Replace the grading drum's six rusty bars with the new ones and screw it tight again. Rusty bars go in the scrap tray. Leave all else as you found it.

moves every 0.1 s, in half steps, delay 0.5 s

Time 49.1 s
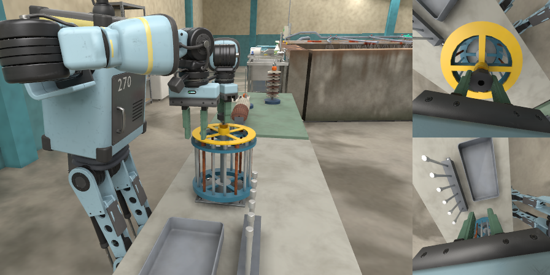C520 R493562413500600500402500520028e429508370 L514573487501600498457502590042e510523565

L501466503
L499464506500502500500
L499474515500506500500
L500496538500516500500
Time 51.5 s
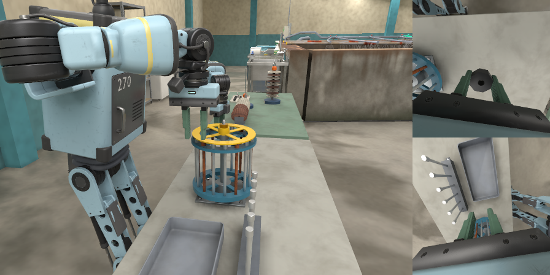C520 R493562413500600500402500520028e429508370 L515609561499600500548500588042e485533629

L500558500500500500500
L500540500
L500524500
hold
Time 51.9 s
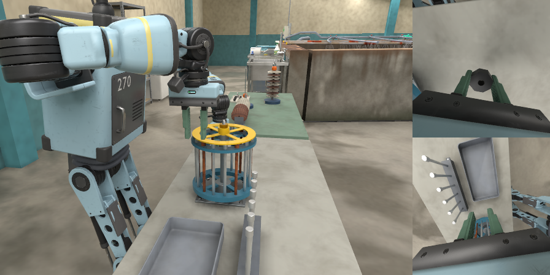C520 R493562413500600500402500520028e429508370 L515632563500600500552500585042e485541627

hold
hold
L500500500
hold
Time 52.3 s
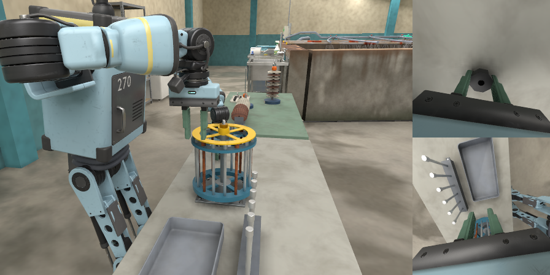C520 R493562413500600500402500520028e429508370 L515643564500600500552500585042e485547623

hold
hold
hold
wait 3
L500500500500500500514
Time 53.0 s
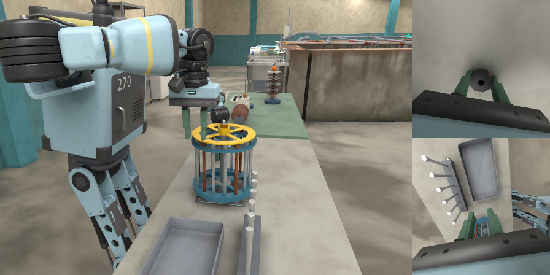C520 R493562413500600500402500520028e429508370 L515644563500600500552500585042e485548623

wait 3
L500496500
L500484500
L500466500
L500436500
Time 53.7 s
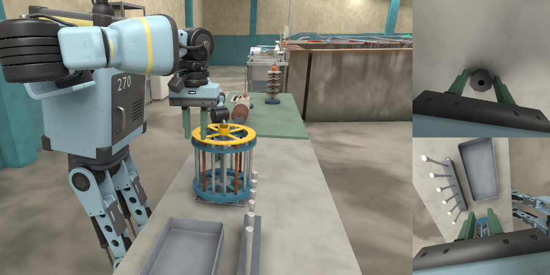C520 R493562413500600500402500520028e429508370 L515644563500600500552500585056e485548623

L500412500
L499400497
L499396497
L499394497e498454517
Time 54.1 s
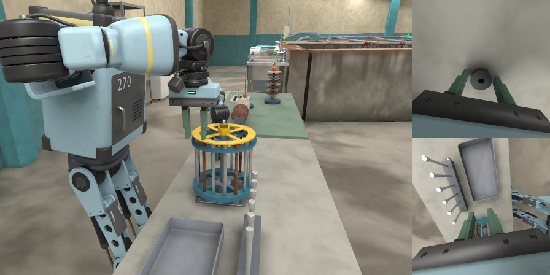C520 R493562413500600500402500520028e429508370 L515641563500600500552500586056e485547623

L499396493e501454512
L501398485
L501400478
L500404466
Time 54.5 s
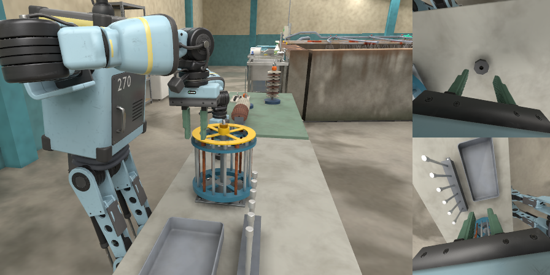C520 R493562413500600500402500520028e429508370 L515621563500600500552500585056e484539628

L501410451499500502503
L501428430
L501448414e558482434
L500466402
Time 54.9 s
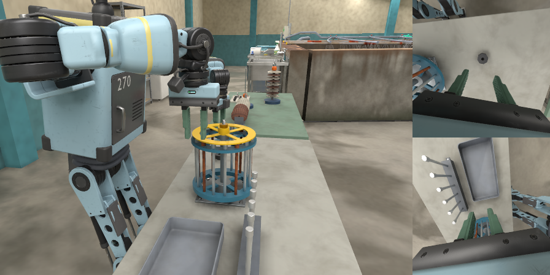C520 R493562413500600500402500520028e429508370 L515598561501600500552500586056e484530631

L501480396
L501484396
L501486396500500500503
L501484396
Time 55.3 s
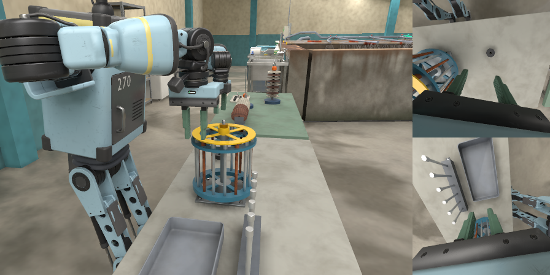C520 R493562413500600500402500520028e429508370 L515581549500600500552500586059e490525625

L499484395e529488400
L499486395
L500486398
L499488404
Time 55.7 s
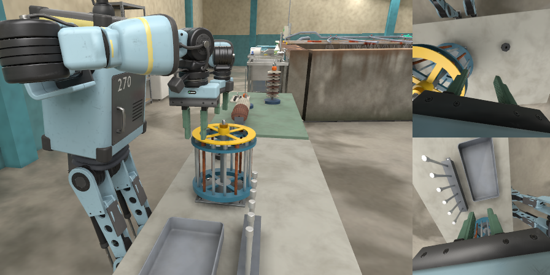C520 R493562413500600500402500520028e429508370 L515576526499600500552500586060e503524606

L501490419
L502504446
L499518472
L500522491
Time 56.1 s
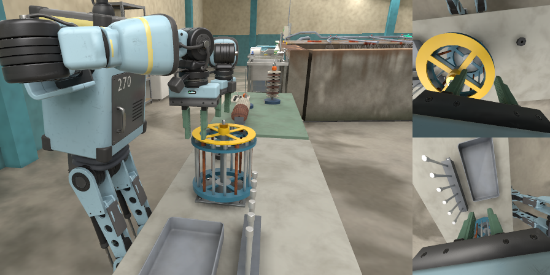C520 R493562413500600500402500520028e429508370 L515572503499600500552500586062e510522583

L501518498
L500510500
hold
hold
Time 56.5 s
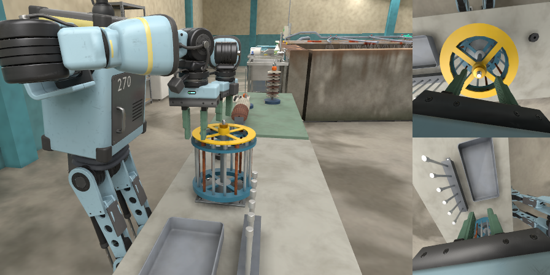C520 R493562413500600500402500520028e429508370 L514572488499600500552500586062e510521566

L500500500
hold
hold
L501510498499502497494
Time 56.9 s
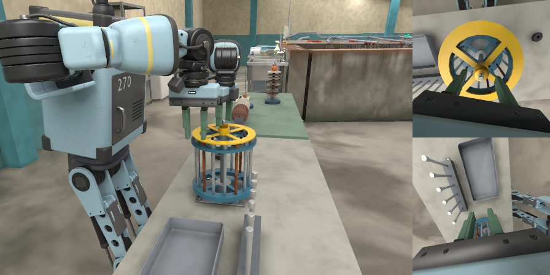C520 R493562413500600500402500520028e429508370 L514575487499600500552500586062e510524565

L501522498499502497492
L500532500
L500536500498500499500e498512504
L500528500
L500514500
L500508500
hold
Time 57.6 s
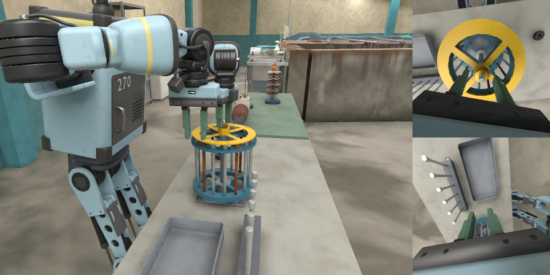C520 R493562413500600500402500520028e429508370 L515577487501600499552500585054e510525565

hold
L500500500500500500474
hold
hold
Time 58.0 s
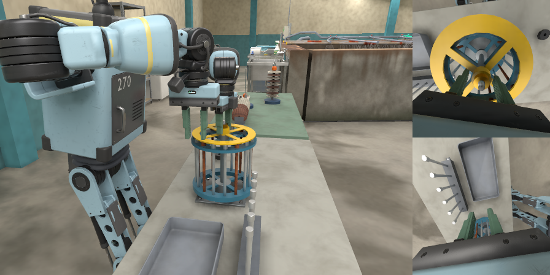C520 R493562413500600500402500520028e429508370 L515583487501600499552501585054e510527565

hold
hold
hold
L500490500
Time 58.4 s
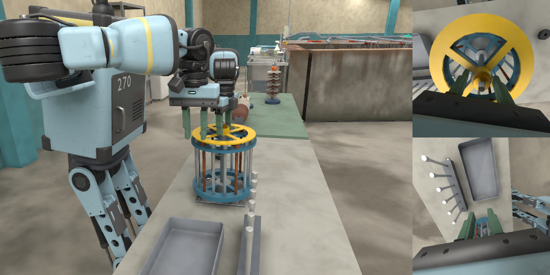C520 R493562413500600500402500520028e429508370 L515583487501600498552501585047e510527565

L500480500
L500462500
L500454500
L500456500
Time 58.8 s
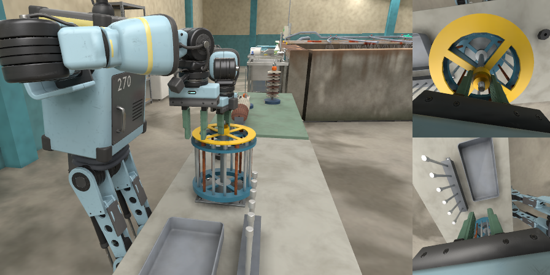C520 R493562413500600500402500520028e429508370 L515583487501600499552501585037e510527565

L500470500
L500484500
hold
hold
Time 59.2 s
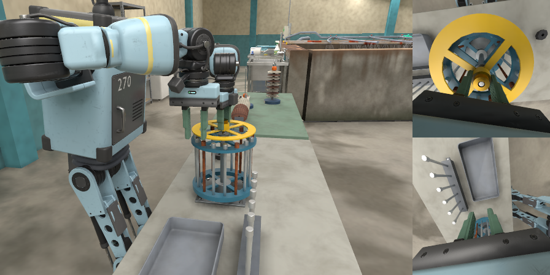C520 R493562413500600500402500520028e429508370 L515578487501600498553501585037e510525565

hold
R500502513 L500490500
R502506530 L500480500
R505512555 L499470502
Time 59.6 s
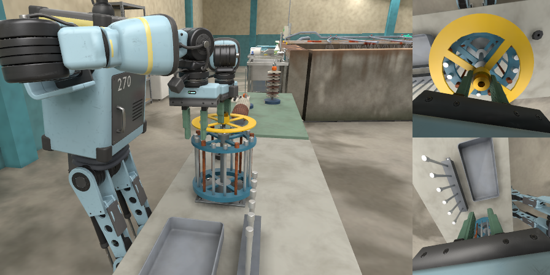C520 R493562413500600500402500520028e429508370 L515573487501600499552501585037e510522565

R506518578 L500468504
R505520591498500499500 L502474517
R506520594e566494538 L504482534
R505520596e568494543 L508488557
R505520596e568500548 L510492574
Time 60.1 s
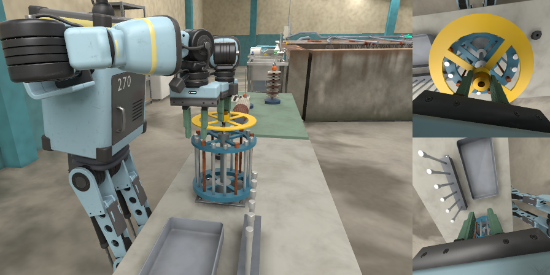C520 R493563418500600500402500520028e431508371 L515571487501600499552501585037e510521565

R505522596e568504555 L512496588501500503500
R506520594e565504560 L513498598
R506518590e560504562 L515498603
R505518580499500497500 L513498602
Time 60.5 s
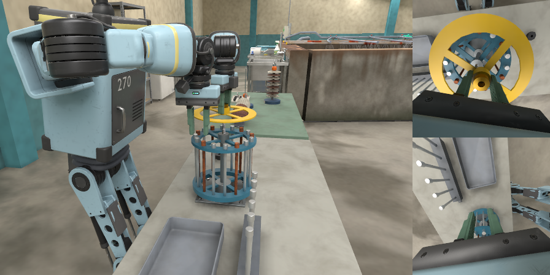C520 R495567438500600499402500520028e444507378 L515566492501600499552501585037e510519569

R502520556 L513498602e469496592
R502522530 L513496602e463494589
R501520512 L514496601e459496585
R500516504 L514498601e455498580
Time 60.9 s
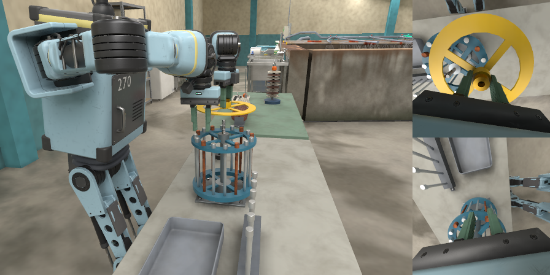C520 R496572459500600499402500520028e459508390 L518566512500600499553501585037e509519587

R500508500 L514498601e450498576
L513496602e447496569
L512496600502500501500e446496562
L512496592e452498551
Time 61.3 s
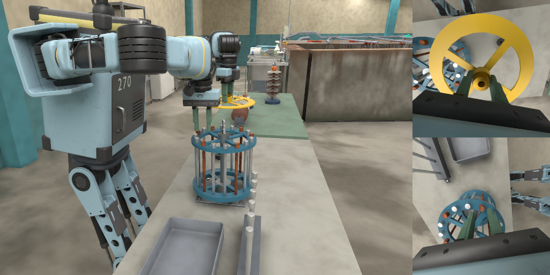C520 R497576469501600498402502520028e468509400 L522566535500600499553501585037e502519608

L510498578e457498543
L509500564e465498531
L507496542
L503498524
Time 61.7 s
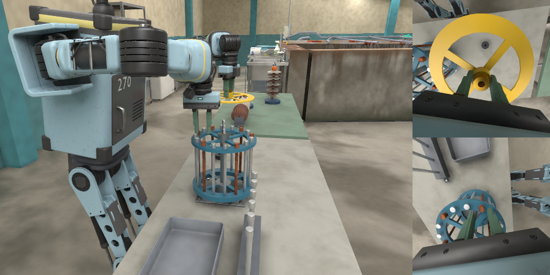C520 R497578469501600498402502520028e468511400 L525566558500600499553500585037e491519625

L502498510
hold
hold
hold
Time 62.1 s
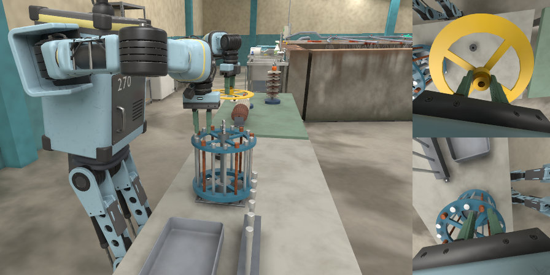C520 R497578469502600498402502520028e468511400 L528566574500600500553500585037e481518635

R501512503501498503500
R503528504503498504500
R503542504
R502546501502500501500
R500536500
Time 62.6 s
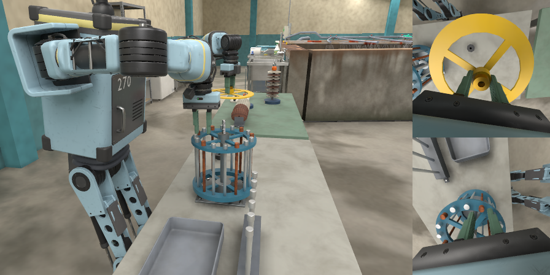C520 R497578469501600498402502520028e468511400 L528566576500600500553500585037e479518636

R500520500
R500508500
hold
hold
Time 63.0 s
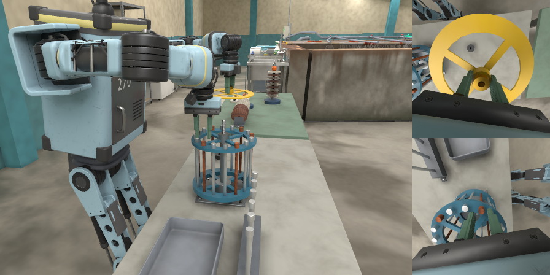C520 R497583470500600499402500519028e469514401 L528566576500600500553500585037e479518636

R500500500500500500472
hold
hold
hold
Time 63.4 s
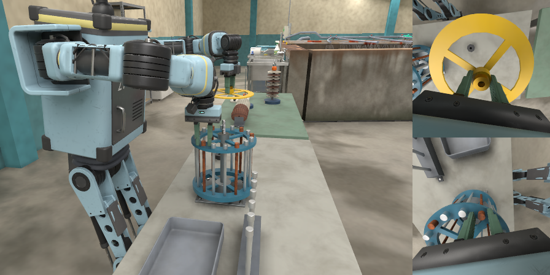C520 R497589470499600500402499519028e469517401 L528566576500600500553500585037e479518636

hold
hold
R500484500
R500464500
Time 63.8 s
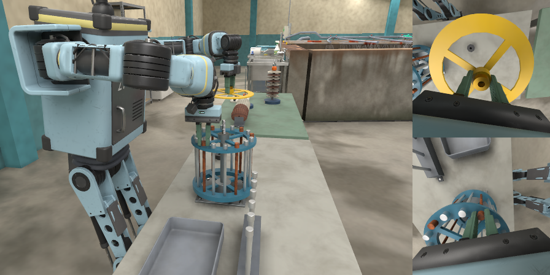C520 R497589470499600500402499519015e469517401 L528566576500600500553500585037e479518636

R500438500
R500418500e495450497
R500402500
R498394499
R498396499
R500402500
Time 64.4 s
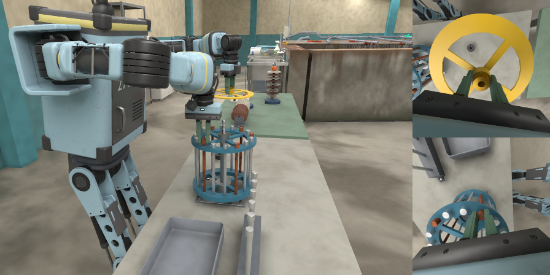C520 R497585470499600500402499519015e469516401 L528566576500600500553500585037e479518636

R500426500
R500454500e495470504
R500478500
hold
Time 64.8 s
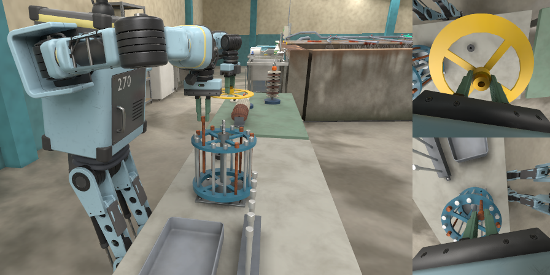C520 R497565470499600500402499520015e467505400 L528566576500600500553500585037e479518636

hold
hold
R500484500
R498466499
